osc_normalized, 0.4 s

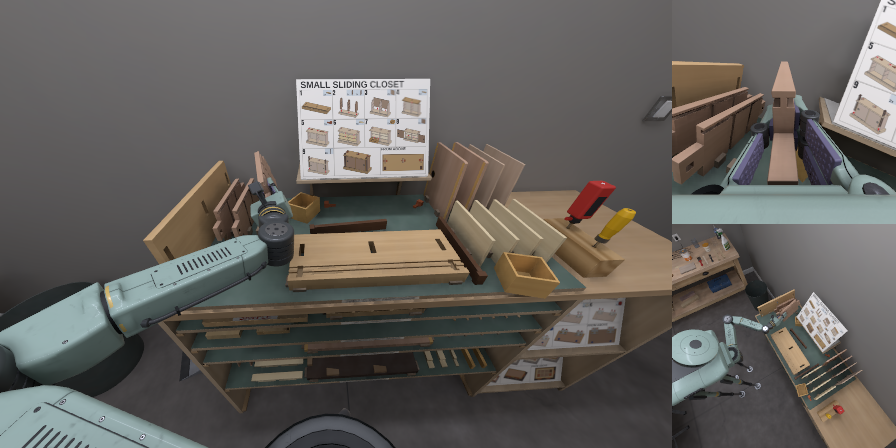R 819 155 202, 97 25 -2, 24 -92 31, 16. Base. Camera 243 -5 507, 80 -4 -60, -6 -100 0

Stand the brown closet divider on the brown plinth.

[-0.184, -0.229, 0.138, -0.278, 0.140, 0.261, 1.00, 0.000, 0.000, 0.000]
